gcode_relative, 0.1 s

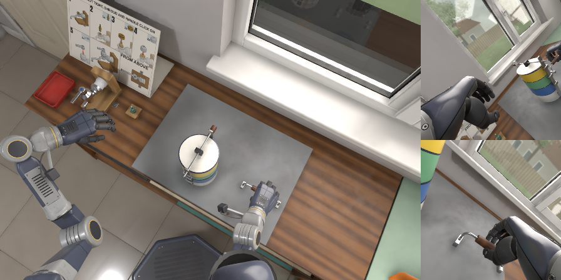R 314 -375 73, 24 -20 -95, 73 -61 31, 17, tips 15 31 125, 21 62 126, 4 63 125, -12 60 122, -28 59 109. L 531 84 306, 17 -42 -89, -35 82 -45, 29, tips 15 -25 124, 21 -69 126, 4 -69 125, -12 -70 121, -27 -71 109. Base. Camera 155 -157 1175, 33 -7 -94, -17 -99 1

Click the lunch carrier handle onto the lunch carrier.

T1 G91 G1 X-0.2 Y-0.5 Z0.9 A0.0 B0.0 C0.0 S1.0
T1 M100 (thumb) 0.0 -1.0 -0.1
T1 M100 (ring) -0.2 -1.2 -0.4
T2 G91 G1 X0.0 Y0.0 Z0.0 A0.0 B0.0 C0.0 S29.3
